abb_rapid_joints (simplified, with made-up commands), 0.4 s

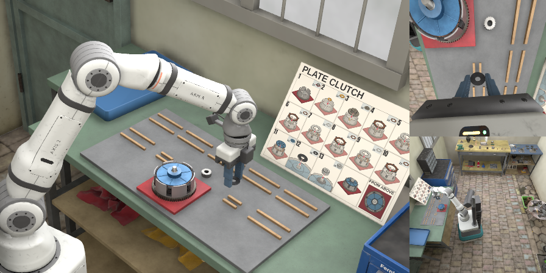R joints 44 24 95 0 61 -124, 446 -379 94, 0 0 -100, 98 -19 0, 34. Torso joints 345. Base. Camera -766 -903 1176, 72 37 -59, 48 -87 5
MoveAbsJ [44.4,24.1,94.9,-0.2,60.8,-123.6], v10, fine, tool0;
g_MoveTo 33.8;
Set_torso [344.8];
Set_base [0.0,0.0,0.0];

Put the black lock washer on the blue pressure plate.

MoveAbsJ [39.5,14.1,104.1,-0.5,61.9,-126.1], v300, fine, tool0;
g_MoveTo 27.9;
Set_base [-0.2,0.0,0.0];
